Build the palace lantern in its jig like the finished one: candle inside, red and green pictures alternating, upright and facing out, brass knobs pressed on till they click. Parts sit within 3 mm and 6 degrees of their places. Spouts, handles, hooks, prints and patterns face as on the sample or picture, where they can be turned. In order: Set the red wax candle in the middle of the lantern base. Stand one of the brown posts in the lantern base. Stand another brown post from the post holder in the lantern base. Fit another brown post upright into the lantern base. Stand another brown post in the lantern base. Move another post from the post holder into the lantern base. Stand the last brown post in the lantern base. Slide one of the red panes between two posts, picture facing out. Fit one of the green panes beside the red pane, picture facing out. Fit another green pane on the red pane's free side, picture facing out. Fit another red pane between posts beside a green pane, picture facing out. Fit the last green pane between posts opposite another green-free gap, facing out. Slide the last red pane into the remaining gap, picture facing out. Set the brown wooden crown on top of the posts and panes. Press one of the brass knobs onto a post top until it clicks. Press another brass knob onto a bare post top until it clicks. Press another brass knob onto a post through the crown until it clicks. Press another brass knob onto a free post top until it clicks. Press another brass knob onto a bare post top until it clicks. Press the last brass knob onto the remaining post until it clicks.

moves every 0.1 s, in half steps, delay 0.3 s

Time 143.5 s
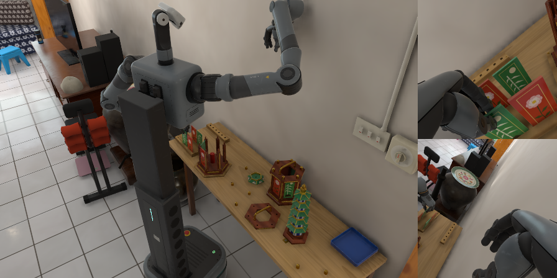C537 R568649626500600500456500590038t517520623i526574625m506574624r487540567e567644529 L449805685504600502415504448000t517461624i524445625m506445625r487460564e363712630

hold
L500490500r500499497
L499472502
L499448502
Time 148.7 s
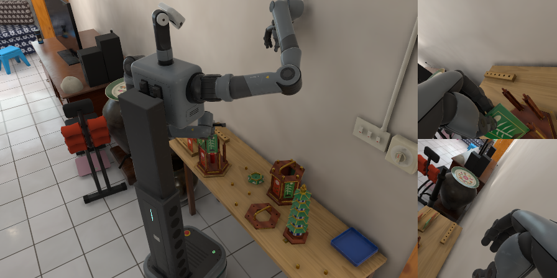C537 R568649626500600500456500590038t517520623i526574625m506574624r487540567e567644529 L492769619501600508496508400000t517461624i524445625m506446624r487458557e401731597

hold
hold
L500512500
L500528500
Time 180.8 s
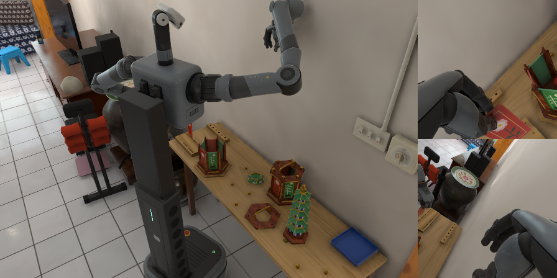C537 R568649626500600500456500590038t517520623i526574625m506574624r487540567e567644529 L460771668504600503407504464000t517461624i524445624m506446625r486458557e353694642

L527478479501572503500
L528482477501572503500
L529486476500574504500e566494549
L531488475500574504500
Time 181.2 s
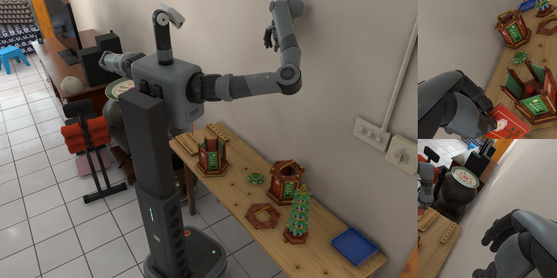C537 R568649626500600500456500590038t517520623i526574625m506574624r487540567e567644529 L467762662501600503403500523000t517461624i524445624m506446625r486458557e362675665

L534490474498574504500
L533492475498576504500
L533494475498574505500
L533496475499574506500
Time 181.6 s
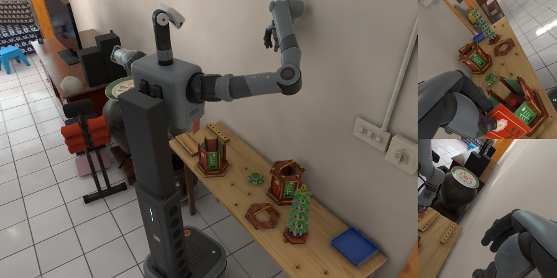C537 R568649626500600500456500590038t517520623i526574625m506574624r487540567e567644529 L473759656500600504428497570000t517461624i524445624m506446625r486458557e376672676

L531498475500574504500
L531498475498572504500
L531500475498572505500
L529500474499572506500
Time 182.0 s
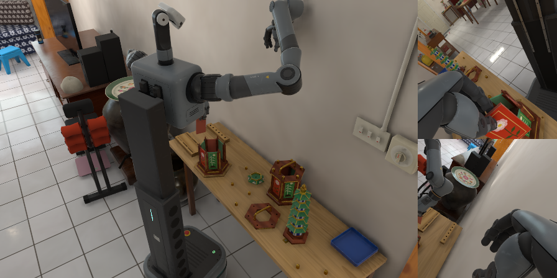C537 R568649626500600500456500590038t517520623i526574625m506574624r487540567e567644529 L479758651498600504470496595000t517461624i524445624m506446625r486458557e393680682

L530500472499572506500e603508496
L531500475498572505500
L531500475498572505500
L529500474498572504500
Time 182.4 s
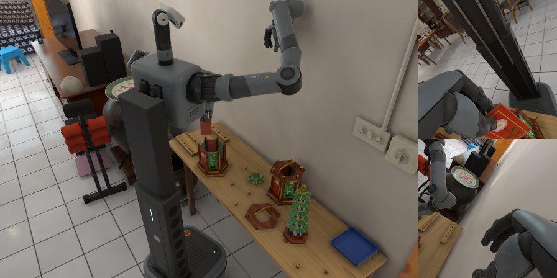C537 R568649626500600500456500590038t517520623i526574625m506574624r487540567e567644529 L485758646497600504524497597000t517461624i524445624m506446625r486458557e414685683

L528500473498572504500t502485494m500509495r500499499
L529500474496572505500e591484469
L529500474496572505500e594468468
L529500474498572505500e593454463
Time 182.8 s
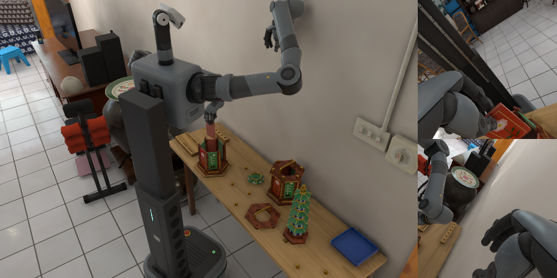C537 R568649626500600500456500590038t517520623i526574625m506574624r487540567e567644529 L493758640495600504576501565000t517461624i524445624m506446625r486458557e435687679

L529502474496572505500e590446457
L529502474496572505500e581448451
L529504476496572505500e569458448
L527504475496570505500e553478451
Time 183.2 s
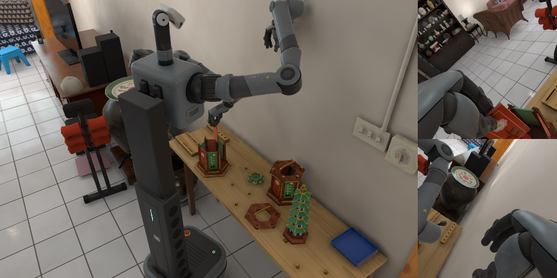C537 R568649626500600500456500590038t517520623i526574625m506574624r487540567e567644529 L499758634493600505598506517000t517461623i524445624m506447624r486457556e454681672

L522506481496556505500e532494464
L515508487497540503500e520498474
L508506493497522501500e511500485
hold
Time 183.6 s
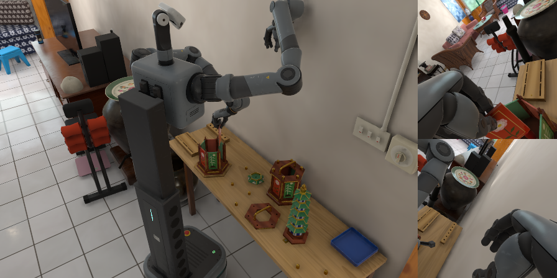C537 R568649626500600500456500590038t517520623i526574625m506574624r487540567e567644529 L505759628492600505593510465000t517461623i524445624m506447624r486457556e469672661

hold
hold
hold
L496504498497510497500
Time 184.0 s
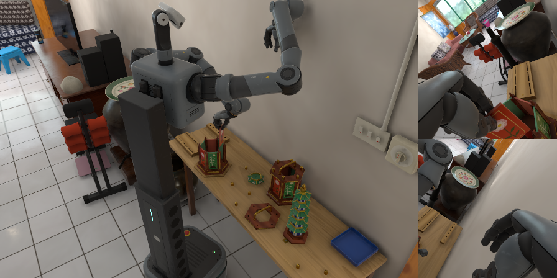C537 R568649626500600500456500590038t517520623i526574625m506574624r487540567e567644529 L507761627491599505587510452000t517461623i524445624m506447624r486457556e472672657

L495508498496520494500
L496506498497514497500
hold
hold
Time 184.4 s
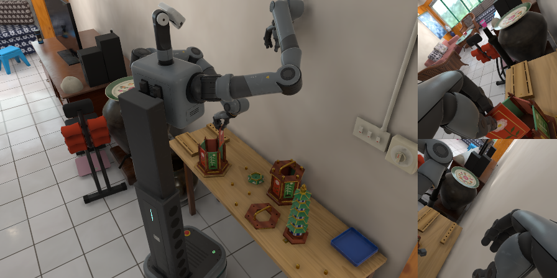C537 R568649626500600500456500590038t517520623i526574625m506574624r487540567e567644529 L507761627492600505586509450000t517461623i524445624m506447624r486457556e472672658

hold
hold
L501504498500502500500
L501512498
L501518498502502501500
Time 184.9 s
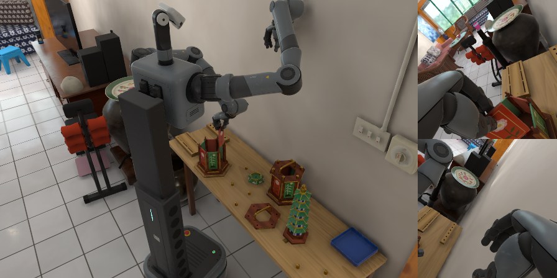C537 R568649626500600500456500590038t517520623i526574625m506574624r487540567e567644529 L506762627494600504583507444000t517461623i524445624m506447624r486457556e472672658

L500522500502502501500
L500522500
L500520500
L500516500
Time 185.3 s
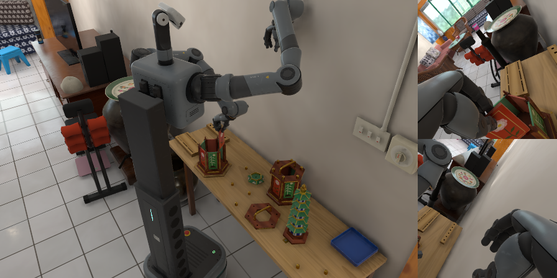C537 R568649626500600500456500590038t517520623i526574625m506574624r487540567e567644529 L507765626494600505582508443000t517461623i524445624m506447624r486457556e472673657

L500510500
hold
L498502499
hold
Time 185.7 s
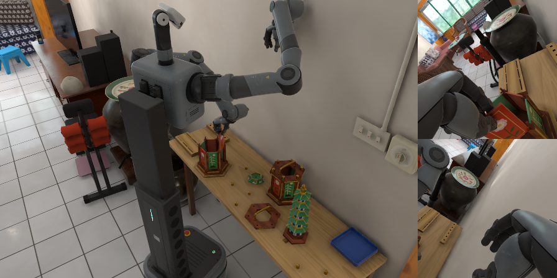C537 R568649626500600500456500590038t517520623i526574625m506574624r487540567e567644529 L507769626493600505582508443000t517461623i524445624m506447624r486457556e473676655

hold
L500512500
L500528500
L500546500
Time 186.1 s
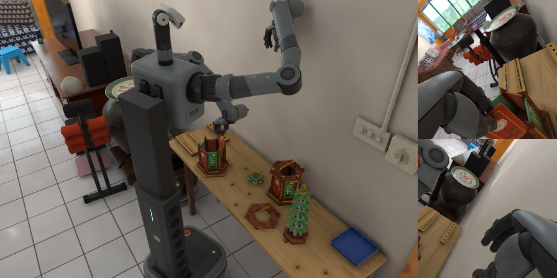C537 R568649626500600500456500590038t517520623i526574625m506574624r487540567e567644529 L507769626494600505582508443000t517461623i524445624m506447624r486457556e472677655

L500558500
L500566500
L500566500e488558473
L500562500e477568474
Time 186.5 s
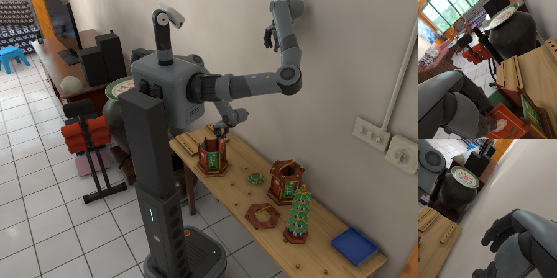C537 R568649626500600500456500590038t517520623i526574625m506574624r487540567e567644529 L507777627493600505582508443000t517461623i524445624m506447624r486457556e473680653

L500558500e473568472
L500548500e475556473
L498536499e479542478
L500524500t501485495e486528483
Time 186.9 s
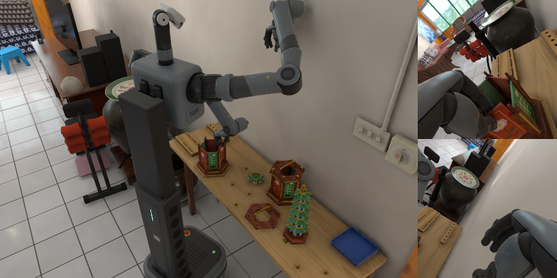C537 R568649626500600500456500590038t517520623i526574625m506574624r487540567e567644529 L507791627493600505582509443000t517461623i524445624m506447624r486457556e470692647

L500516500500502500500e492518490
Le495510496
L500502500
hold
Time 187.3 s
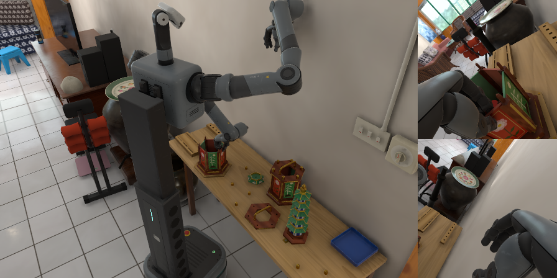C537 R568649626500600500456500590038t517520623i526574625m506574624r487540567e567644529 L507798627493600505582508443000t517461623i524445624m506447624r486457556e466702642

hold
R500522496500504500500 L500500500t501489497i500506498m500506497
R501548487500510500500 Lt500496499i500502499m500502499e496506500
R501580478500516500500 Lt500501500i500499500m500499500
R500602471500522500500 L498498499i500499500m500499500
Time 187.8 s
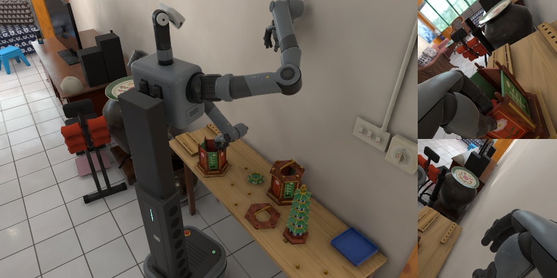C537 R568649626500600500456500590038t517520623i526574625m506574624r487540567e567644529 L507799627493600505581509442000t517461624i524445624m506447624r486457556e465703641

R499614469500524500500 L498482499t500502500i500498500m500498500
R499616469500524500500 L500460500t500502500i500498500m500498500
R498616471500522500500 L502434501t500505500i501495500m500494500r500501502e505464542
R498616471500522500500 L501414503t500508500i501493500m500491500r500502505e521434551
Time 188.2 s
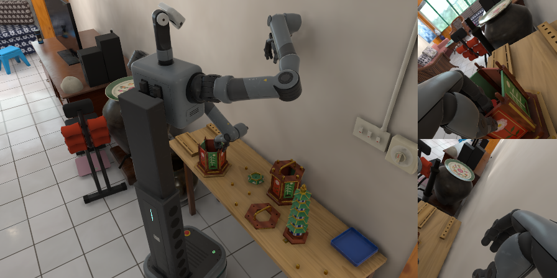C537 R568665622500600500467500594038t517520623i526574625m506574624r487540567e563644517 L507798627493600505581508442002t517463624i524443625m506445624r486457556e464704641

R500614471500524500500 L499406502r500503506e531410549
R500614471500524500500 L499406502r500502507e533404539
R501616470503524499500 L500424500r500501505e522426525
R501614470503524499500 L500448500r500500504
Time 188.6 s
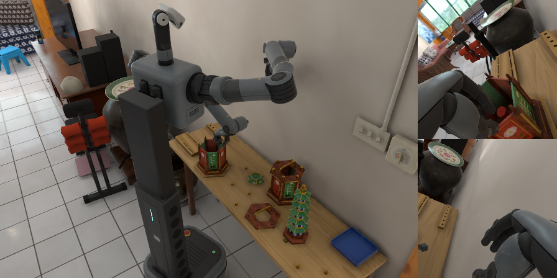C537 R569687616500600500482500598038t517520623i526574625m506574624r487540567e555638505 L507788626494600505581508442009t517466624i525440625m506441624r486457557e466696650

R500612471500524500500 L499474497
R497614472500524500500 L500492500
R500616471502524501500
R500616471502524501500
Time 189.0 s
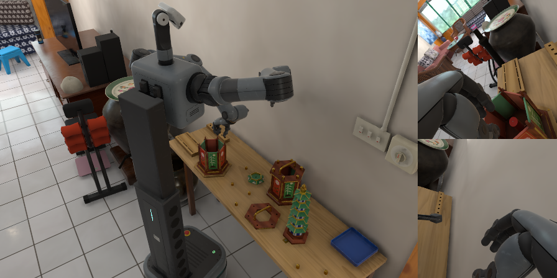C537 R569712610500600500501500600038t517520623i526574625m506574624r487540567e553637502 L507770627494600505581508442020t517472624i525435625m506435624r487460565e470680656

R502614472501524498500
R503608473501522498500
R502586477501518498500 L498500499
R500560485501514498500e492556494
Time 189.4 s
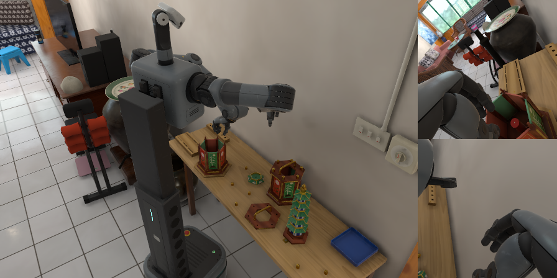C537 R569741603499600500521500598038t517520623i526574625m506574624r487540567e555649500 L507768627493600505581508442020t517472624i525435625m506435624r487460567e470680657

R501532494e495526496
Re498510499
hold
hold
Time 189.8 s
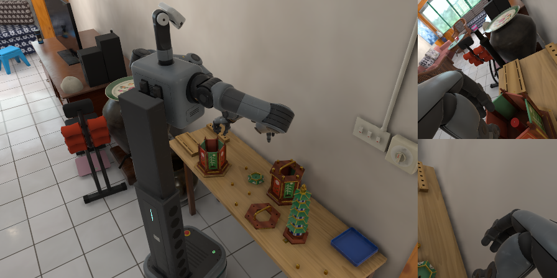C537 R570760597500600500535500594038t517520623i526574625m506574624r487540567e554666497 L507768626493600505581508442020t517472624i525435625m506435624r487460567e470680656

hold
hold
hold
L498500499
hold
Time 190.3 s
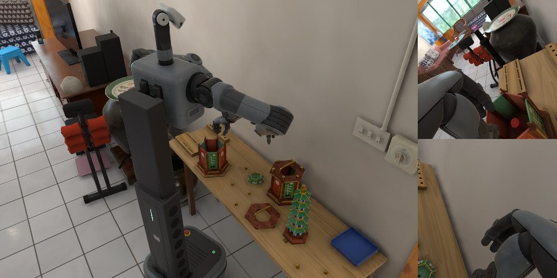C537 R570761597500600500536500593038t517520623i526574625m506574624r487540567e553667497 L507768626493600505581508442020t517472624i525435625m506435624r487460567e470680656

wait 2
B500500504
B500500516
B500500534
R498500504 L498500504500498500500 B500500551
B500500563
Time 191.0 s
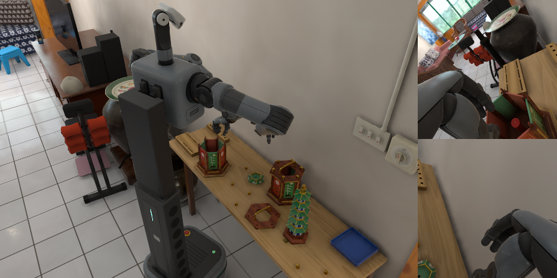C537 R570761598500600500535500594038t517520623i526574625m506574624r487540567e554667498 L506768627493600505582508443020t517472624i525435625m506435624r487460567e470680657

B500500568
R497498503 B500500568
B500500563
B500500555
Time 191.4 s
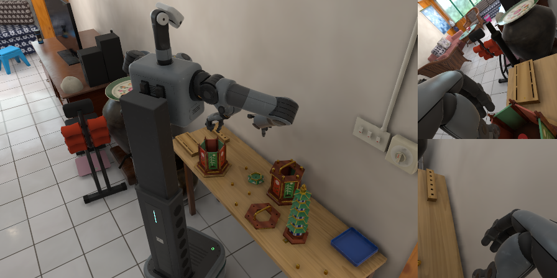C537 R563762618500600500520500598038t517520623i526574625m506574624r487540567e561667513 L496768636492600504590509457020t517472624i525435625m506435624r487460567e457680660

B500500541
B500500524
R503500499 L501500498 B497500507
R504500495 L503500497 B489500499
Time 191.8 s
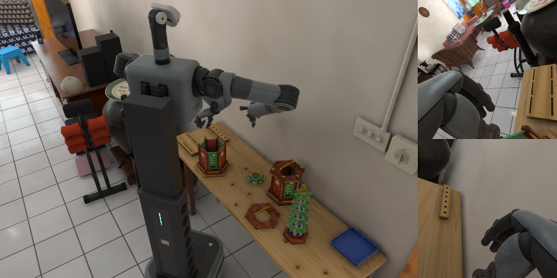C537 R551761639500600500502500600038t517520623i526574625m506574624r487540567e569667537 L481768645492600502596508474020t517472624i525435625m506435624r487460567e439680661

B476500497
B462500499
R494494489 B451500500
B444500501
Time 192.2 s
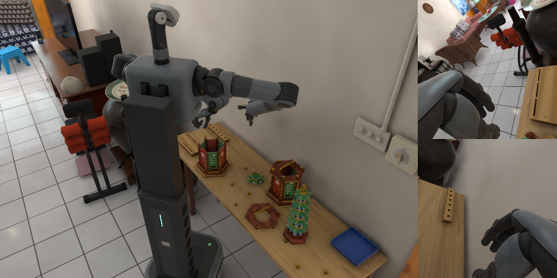C537 R548762640500600500499500600038t517520623i526574625m506574624r487540567e569667541 L479769644492600501597508476020t517472624i525435625m506435624r487460567e434680659

B440500501
B439500501
B443500500
B452500500
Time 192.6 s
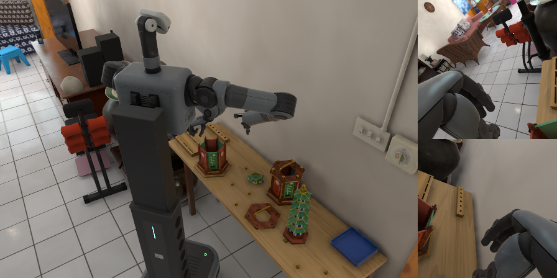C537 R542761621500600500500500600038t517520623i526574625m506574624r487540567e562667522 L473768625492600502597509476020t517472624i525435625m506435624r487460567e428680640

B462500500
B475500500
B489500500
B498500494
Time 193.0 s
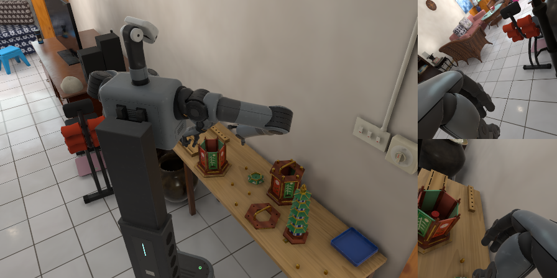C537 R533761595501600501500499600038t517520623i526574625m506574624r487540567e554667499 L464768599492600502597508476020t517472624i525435625m506435624r487460567e420680617

B501500483
L502502505 B501500469
R502500495 L502498495500502500500 B500500455
R501498487 B500500445
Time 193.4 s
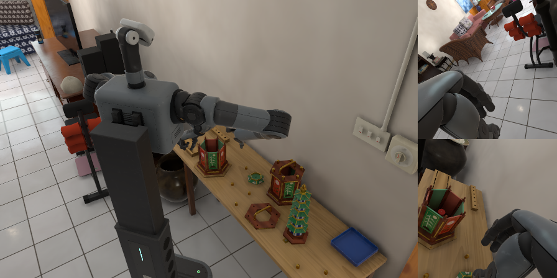C537 R532761591501600500500500600038t517520623i526574625m506574624r487540567e552667492 L463768596492600502597508475020t517472624i525435625m506435624r487460567e418680611

B500500436
B500500430
B500500426
B500500423
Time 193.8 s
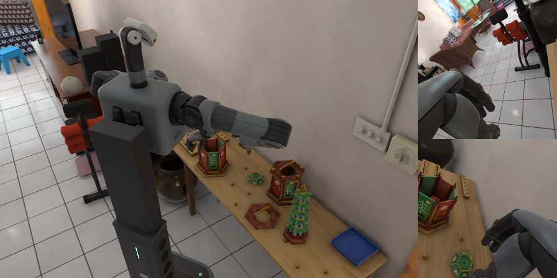C537 R542761575500600500514500599038t517520623i526574625m506574624r487540567e549667477 L474768590492600503592508461020t517472624i525435625m506435624r487460567e429680611

B500500423
B500500424
B500500428
B500500434
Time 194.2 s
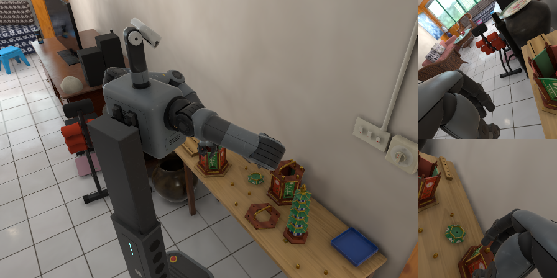C537 R553762548500600500536500593038t517520623i526574625m506574624r487540567e538667451 L490768577493600505581508442020t517472624i525435625m506435624r487460567e450680608

R499498502 B500500442
B500500453
B500500465
R498500504 B500500477
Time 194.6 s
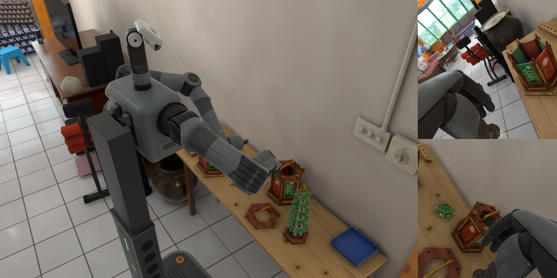C537 R556762522500600500553500585038t517520623i526574625m506574624r487540567e521667428 L500768563494600506569509428020t517472624i525435625m506435624r487460567e470680600

L499500502 B500500489
R500500504 L498500504
hold
hold
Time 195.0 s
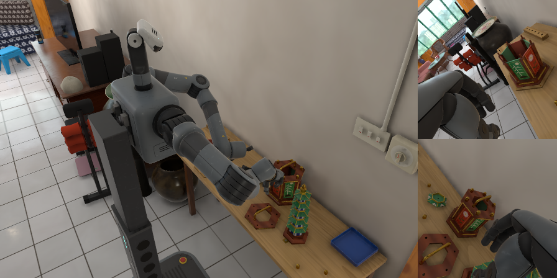C537 R556761507500600500562500578038t517520623i526574625m506574624r487540567e511667417 L505768554495600507560508420020t517472624i525435625m506435624r487460567e479680594

hold
hold
hold
hold
